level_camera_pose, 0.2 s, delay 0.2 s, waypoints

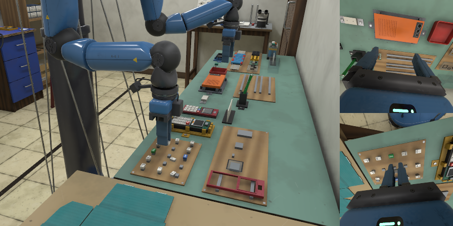R -9 391 676, 0 100 0, 31 0 95, 13. L 257 303 1243, 0 100 0, 36 0 93, 94. Base. Camera 440, 1 42 91, 100 -2 0
R498598419500600500531500595013 L564576561500600500536500593094 B500500500

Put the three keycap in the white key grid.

R505598441500600500531500595000
